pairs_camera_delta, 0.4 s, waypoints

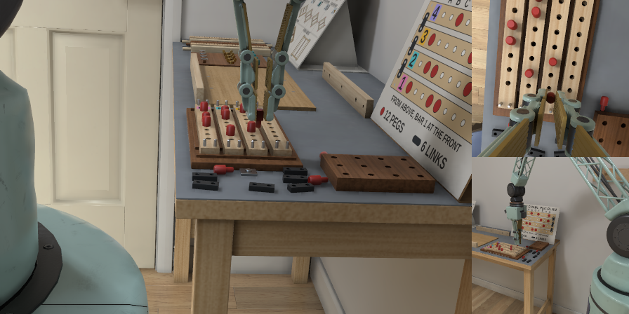R 37 -80 1009, -5 95 30, 99 2 10, 12. Camera 327, 6 -95 -32

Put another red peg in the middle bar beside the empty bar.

position x=-3 y=-1 z=+3 rotation rx=+0.7 ry=-0.1 rz=+0.7 grip=-12
